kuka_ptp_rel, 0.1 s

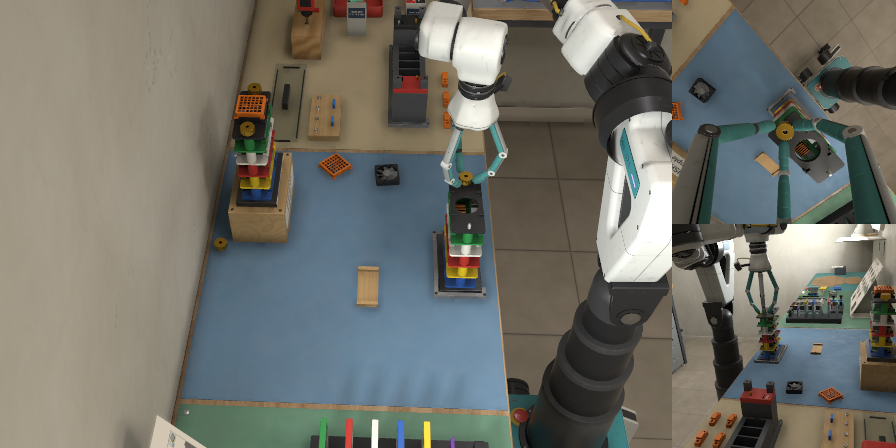R joints 113 65 -100 140 -77 89 147, 271 -188 196, 0 0 -100, -30 96 0, 26, tips 0 -20 198, 17 10 198, -16 9 198. Torso joints 383. Base. Camera 435 868 1283, 5 -65 -76, -100 -4 -2

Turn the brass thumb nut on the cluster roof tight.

PTP_REL {A1 -0.43, A2 0.37, A3 0.66, A4 0.36, A5 -0.31, A6 0.02, A7 -10.76}
GRIP(31.5)
SET_index({index_x 1.9, index_y 0.5, index_z 0.1})
SET_middle({middle_x -2.5, middle_y 0.9, middle_z 0.0})
